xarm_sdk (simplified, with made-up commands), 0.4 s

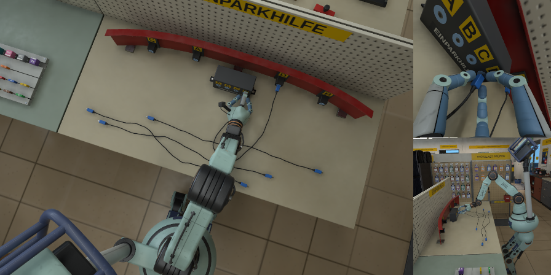R 636 -64 61, 90 -1 -45, 21 -87 45, 24, tips 0 -22 146, 14 8 144, -18 11 145. Base. Camera 275 -9 1193, 13 4 -99, 30 -95 0
arm.set_servo_cartesian([635.9, -63.9, 60.8, 135.0, -50.9, 51.2])
arm.set_gripper_position(142)
arm.move_thumb(0.0, -21.9, 145.7)
arm.move_index(14.4, 8.3, 144.4)
arm.move_middle(-18.0, 10.9, 145.5)
base.move(0.0, 0.0, 0.0)

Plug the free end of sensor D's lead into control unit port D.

arm.set_servo_cartesian([621.0, -63.3, 53.5, 123.1, -55.7, 61.4])
arm.set_gripper_position(158)
arm.move_thumb(0.0, -21.2, 146.9)
arm.move_index(18.0, 10.4, 146.4)
arm.move_middle(-18.2, 10.6, 146.8)
base.move(0.2, 0.0, 0.0)
